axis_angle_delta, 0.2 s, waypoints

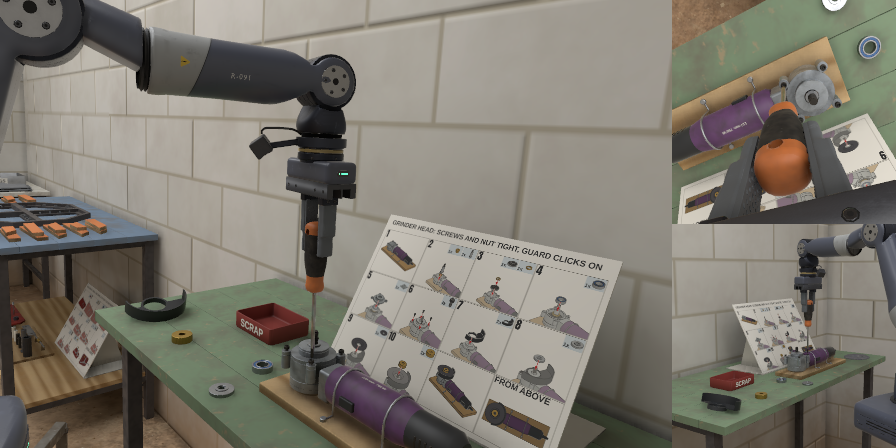R 556 60 255, 1 0 -100, -27 96 0, 31. Camera 348 -617 411, 32 93 -17, 95 -32 6

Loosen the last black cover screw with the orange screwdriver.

position: 0.0 0.0 0.0; rotation: 0.00 0.00 -1.00 29.0; gripper: 0.0
